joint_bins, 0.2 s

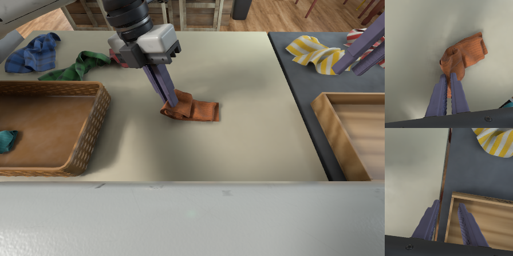R joints 124 65 -105 98 -70 102 -146, 427 -355 916, 0 7 -100, -1 -100 -7, 39. L joints 89 33 -77 104 104 -91 49, 398 57 838, -13 -24 -96, -39 -88 28, 8. Torso joints 193. Base. Head 0 60. Camera 137 0 1145, 50 0 -87, 0 -100 0

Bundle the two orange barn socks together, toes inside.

128 128 128 128 128 128 128 77 139 116 123 130 122 122 159 11 128 128 128 128 128 128
